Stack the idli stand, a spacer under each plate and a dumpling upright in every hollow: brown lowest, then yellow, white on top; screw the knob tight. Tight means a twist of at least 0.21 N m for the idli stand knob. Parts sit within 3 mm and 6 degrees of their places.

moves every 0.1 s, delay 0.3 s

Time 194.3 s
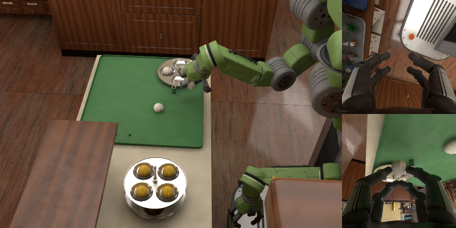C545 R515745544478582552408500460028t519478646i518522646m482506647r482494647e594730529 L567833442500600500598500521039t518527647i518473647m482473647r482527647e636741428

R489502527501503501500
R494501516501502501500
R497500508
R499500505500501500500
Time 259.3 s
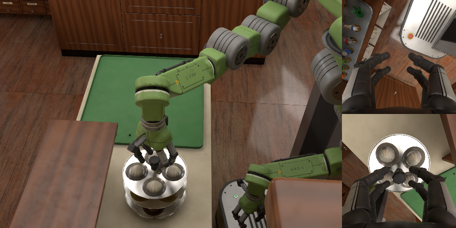C545 R486720422500600500419500559043t519471647i518530647m482530646r482471647e538667479 L568824438500600500590500543039t518527647i518473647m482473647r482527647e640733441

Rr500505500
Rt500506500i500494500m500495500r500505500
Rt500506500i500494500m500495500r500506500
Rt500506500i500494500m500495500
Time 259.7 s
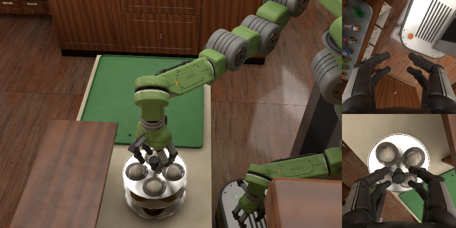C545 R486720422500600500418500558038t519473647i518528647m482528646r482473647e538668479 L568824439500600500590500543039t518527647i518473647m482473647r482527647e640733441

Rt500506500i500494500m500495500r500506500
Rt500506500i500494500m500495500r500506500
Rt500506500i500494500m500495500r500506500
Rt500506500i500494500m500495500r500506500
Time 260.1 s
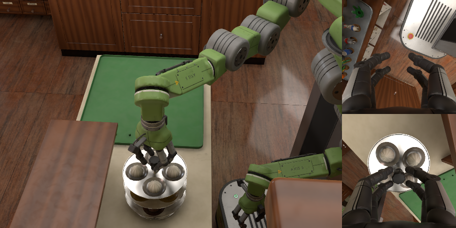C545 R486720422500600500419500558022t519482647i518520647m482522646r482479647e538668479 L568824439500600500590500543039t518527647i518473647m482473647r482527647e640733441

Rt500506500i500494500m500495500r500506500
Rt500501500i500494500m500495500r500506500
Ri500494499m500495500r500506499
Ri500493499m500495500r500506499
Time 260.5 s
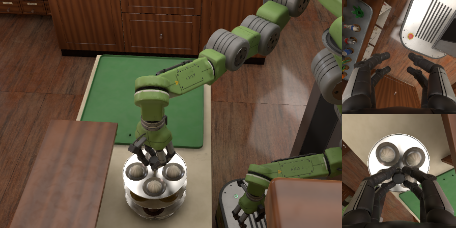C545 R486720422500600500419500558009t519488647i518513647m482516646r482486647e538668479 L568824439500600500590500543039t518527647i518473647m482473647r482527647e640733441

Rm500495500r500507499
Rm500495500
Rm500495500
Rt500505498i500493497m500495498r500507497
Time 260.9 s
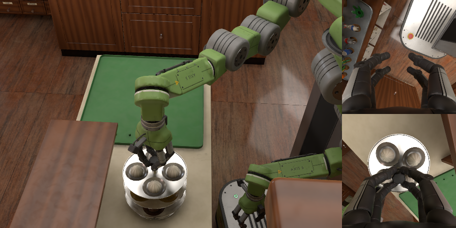C545 R486720422500600500419500558005t519489647i518510647m482511647r482490647e538668479 L568824439500600500590500543039t518527647i518473647m482473647r482527647e640733441

Rt500512495i500483492m500486493r500517492
Rt499518491i500475486m500478487r500525486
Rt499517492i500473485m500476487r500527485
Rt499515492m500478487
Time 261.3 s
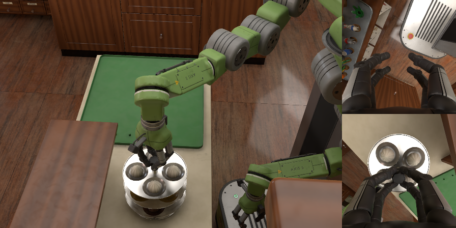C545 R486720422500600500419500558003t519489647i518509648m482508647r482491648e538668479 L568824439500600500590500543039t518527647i518473647m482473647r482527647e640733441

hold
Rm500479488
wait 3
R502498501
hold
hold
R502498501500504500500
R502498501500509500500
R502499501499511500500
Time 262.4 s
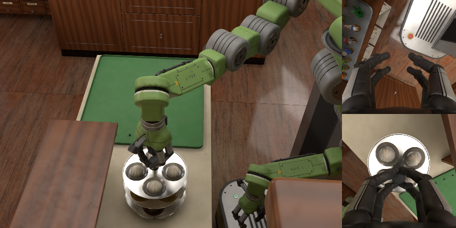C545 R486720422500600500419500558000t519494645i518507647m482505645r482493647e538668479 L568824439500600500590500543039t518527647i518473647m482473647r482527647e640733441

R502499501499514501500
R502499501500529501500
R502499501500545500500
R502499501500552500500
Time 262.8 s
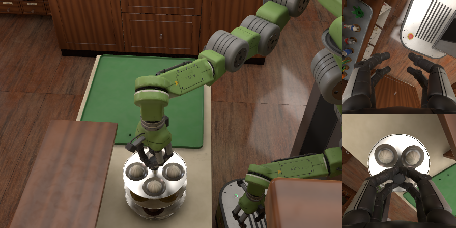C545 R486720422500600500428500569000t519494645i518506646m482505645r482494646e538669479 L568824439500600500590500543039t518527647i518473647m482473647r482527647e640733441

R502499501500554500500
R501499501500554500500
R501499501499554500500
R501499501499554501500
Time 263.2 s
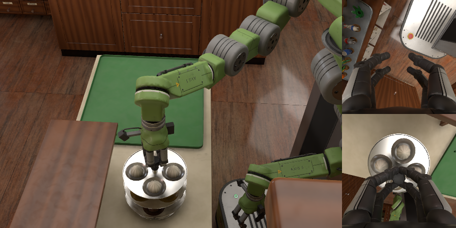C545 R487720422500600500497500600000t519494645i518506646m482505645r482494646e538673478 L568824439500600500590500543039t518527647i518473647m482473647r482527647e640733441

R501499501500553500500
R501499501500553500500
R501499501500554500500
R501499501500554500500
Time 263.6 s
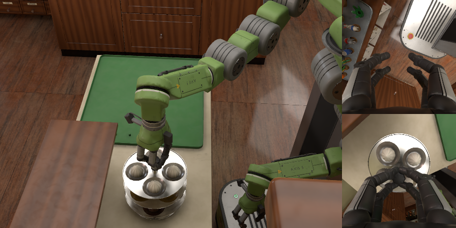C545 R487720422500600500571500571000t519494645i518506646m482505645r482494646e537676478 L568824439500600500590500543039t518527647i518473647m482473647r482527647e640733441

R501499502500554500500
R501499502500553500500
R501499502500549500500
R501499502500531500500
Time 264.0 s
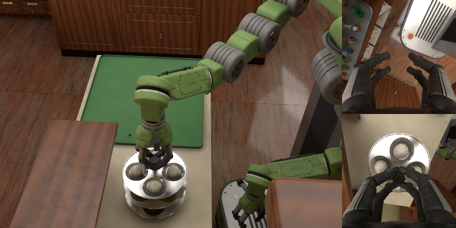C545 R487720422500600500600500496000t519494645i518506646m482505645r482494646e537678478 L568824438500600500590500543039t518527647i518473647m482473647r482527647e640733441

hold
hold
hold
R501499502500523500500
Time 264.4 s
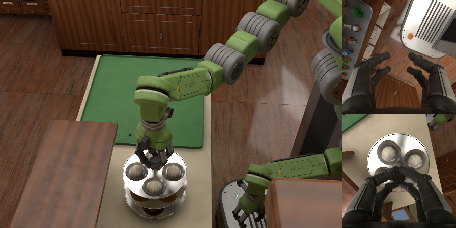C545 R487720422500600500587500451000t519494645i518506646m482505645r482494646e537679477 L568824438500600500590500543039t518527647i518473647m482473647r482527647e640733441

R501499502500546500500
R501499502500552500500
R501499502500553500500
R501499502500554500500
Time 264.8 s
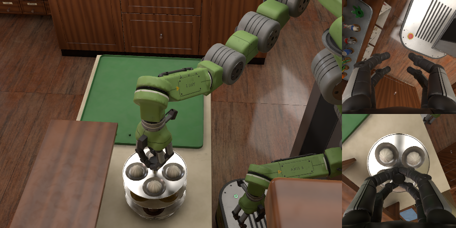C545 R487721422500600500573500432000t519494645i518506646m482505645r482494646e537679477 L568824438500600500590500543039t518527647i518473647m482473647r482527647e640733441

R502499502500554500500
R502499502500554500500
R502499502499554500500
R502499502499554500500
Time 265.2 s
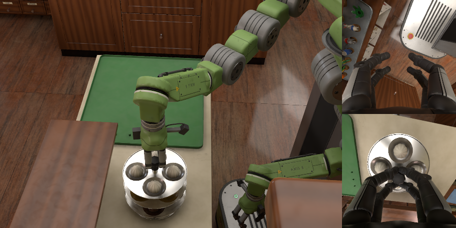C545 R486721422500600500501500400000t519494645i518506646m482505645r482494646e536679477 L568824438500600500590500543039t518527647i518473647m482473647r482527647e640733441

R502499502500553500500
R502499502500553500500
R502499502500550500500
R502499502500531500500
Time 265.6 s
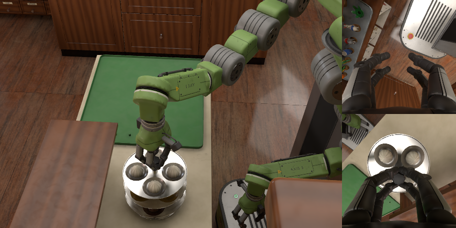C545 R486721422500600500427500431000t519494645i518506646m482505645r482494646e536680477 L568824439500600500590500543039t518527647i518473647m482473647r482527647e640733441

R502499502500511500500
hold
hold
Rt499513493r500524486
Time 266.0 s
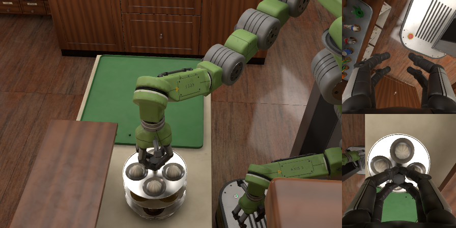C545 R486721422500600501402500483000t519494645i518506646m482505645r482494646e536679477 L568824438500600500590500543039t518527647i518473647m482473647r482527647e640733441

Rt499507496i500484491m500487493r500516491
Rt499496499i500500497m500501498r500501497
Rt499489501i500511500m500511501r500490500
Rt499488502i500512500m500513501r500488500
Rt499488503i500513501m500514502r500487501
Rt500495501i500509501m500508501
Rt500499501i500502501m500502501r500498501
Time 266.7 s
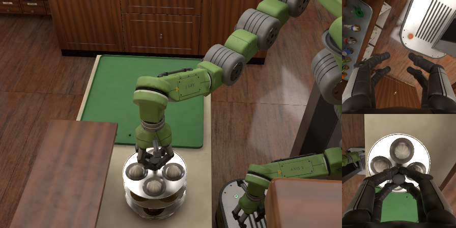C545 R486721422500600501401500483006t519488645i518510645m482510645r482490645e536679477 L568824438500600500590500543039t518527647i518473647m482473647r482527647e640733441

R501500501500496500500t500501500m500499500
R501499501500477500500i500498500m500498500
R502499501499457500500r500501500
R502499501500449500500t500501500
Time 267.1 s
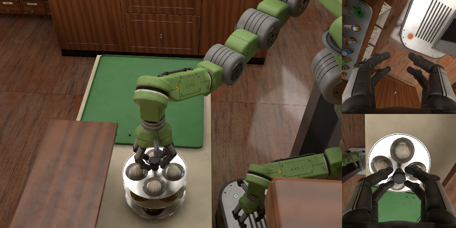C545 R486721422500600501402500482024t518481647i518520647m482520647r482480647e536679477 L568824439500600500590500543039t518527647i518473647m482473647r482527647e640733441

R501499502500448500500
R501499502500447500500
R501499502500447500500
R501499501500447500500
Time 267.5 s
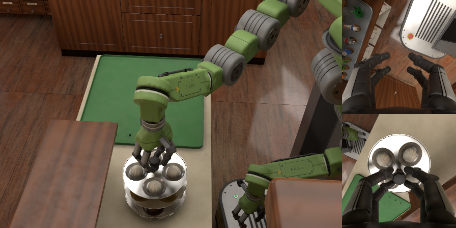C545 R487721422500600500425500434021t518481647i518519647m482518646r482481647e537679477 L568824439500600500590500543039t518527647i518473647m482473647r482527647e640733441

R502499501500447500500
R502499501500447500500
R501499502500447500500
R501499502500447500500
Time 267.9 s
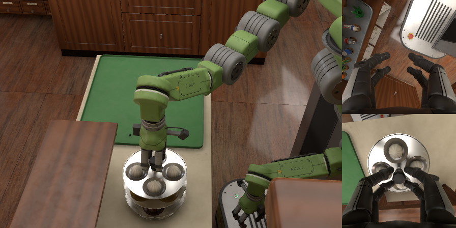C545 R487721422500600500506500400021t518482647i518519647m482518646r482481647e537679477 L568824439500600500590500543039t518527647i518473647m482473647r482527647e640733441

R501499501500447500500e500500499 Le500499500
R501499501500447500500
R501499501500451500500
R501499502500469500500
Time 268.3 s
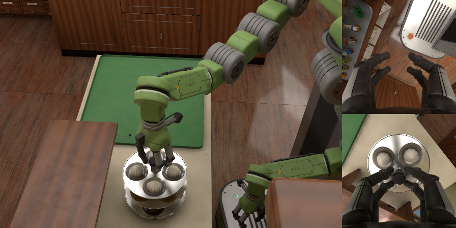C545 R487721422500600500570500428021t518482647i518519647m482518646r482481647e537678478 L568824439500600500590500543039t518527647i518473647m482473647r482527647e640733441

hold
R501499502500499501500
hold
hold
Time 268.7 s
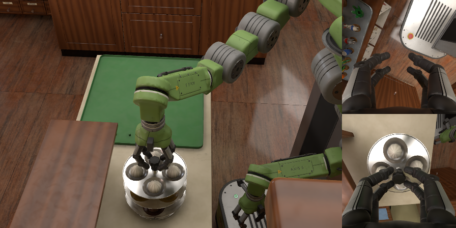C545 R487721422500600500599500488021t518482647i518519647m482518646r482481647e537678478 L568825438500600500590500543039t518527647i518473647m482473647r482527647e640733441

R501499501500478500500
R501499501500455500500
R501499501500448500500
R501499502500447500500
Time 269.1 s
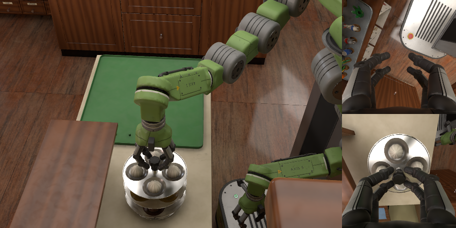C545 R487721422500600500599500488021t518482647i518519647m482518646r482481647e537678478 L568824439500600500590500543039t518527647i518473647m482473647r482527647e640733441

R501499502500446500500
R501499501500447500500
R502499501500447500500e500496501
R502499501500447500500
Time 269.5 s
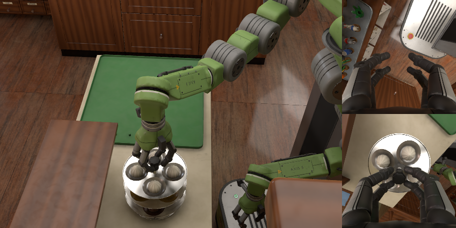C545 R487721422500600500581500558021t518482647i518519647m482518646r482481647e537676478 L568824439500600500590500543039t518527647i518473647m482473647r482527647e640733441

R501499501500447500500
R501499502500447500500
R501499502500447500500
R501499501500447500500
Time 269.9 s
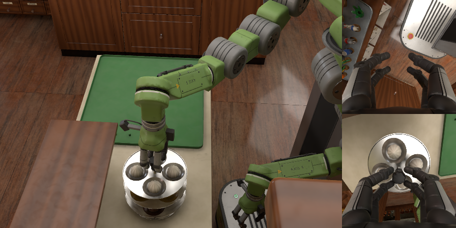C545 R487721422500600501503499600021t518482647i518519647m482518646r482481647e538673478 L568824439500600500590500543039t518527647i518473647m482473647r482527647e640733441

R501499501499448500500
R501499501499451500500
R501499502500469500500
hold
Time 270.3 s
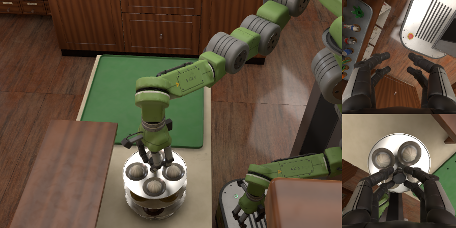C545 R487721422500600501437499578021t518482647i518519647m482518646r482481647e538670479 L568824439500600500590500543039t518527647i518473647m482473647r482527647e640733441

hold
Rt500503500i500497500m500498500r500504500
Rt500506500i500495500m500495500r500506500
Ri500495500
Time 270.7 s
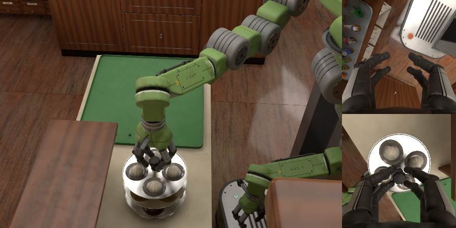C545 R487721422500600500409500540021t518482647i518519647m482518646r482481647e538667479 L568824439500600500590500543039t518527647i518473647m482473647r482527647e640733441

Rt500506500i500495500m500495500r500506500
Rt500506500i500495500m500495500r500506500
Rt500503500i500495500m500495500r500506500
Rt500500499i500499499m500495500r500506499
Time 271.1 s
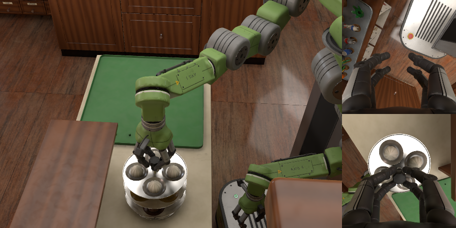C545 R487721422500600500409500541011t518488647i518514647m482514646r482487647e538667479 L568824439500600500590500543039t518527647i518473647m482473647r482527647e640733441

Ri500500499m500494499r500502499
Rm500494499r500501499
Rt500504499i500495499m500495498r500506498
Rt500510496i500486495m500488494r500516493
